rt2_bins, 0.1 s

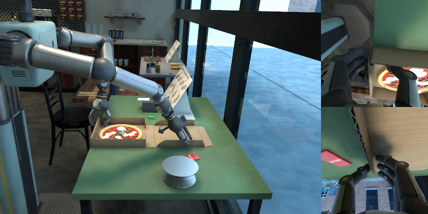R 808 -103 836, 56 0 -83, 0 100 -1, 13, tips 0 -17 145, 23 12 147, 0 14 147, -23 14 146. L 334 122 823, -9 -25 -96, 100 -4 -8, 43, tips 0 30 144, 23 -31 147, 0 -31 146, -23 -30 147. Base. Camera 564 -1242 1459, 8 93 -36, 100 -7 4

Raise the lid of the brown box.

0 128 128 128 128 128 128 243 128 127 128 128 127 128 128 127 128 128 127 128 128 128 128 128 128 127 149 128 128 128 128 128 128 128 128 128 128 128 128 128 128 128
